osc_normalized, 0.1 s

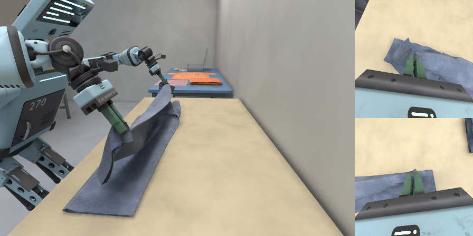R 602 -369 208, 54 1 -84, 2 -100 0, 6. L 591 456 181, 55 7 -83, 14 -99 0, 5. Base. Camera 787 -834 405, -9 94 -34, 100 9 -1

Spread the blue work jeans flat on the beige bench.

[-0.031, 0.002, -0.023, 0.008, -0.030, 0.001, 0.94, -0.019, 0.000, -0.023, 0.002, -0.027, -0.014, 1.00, 0.000, 0.000, 0.000]
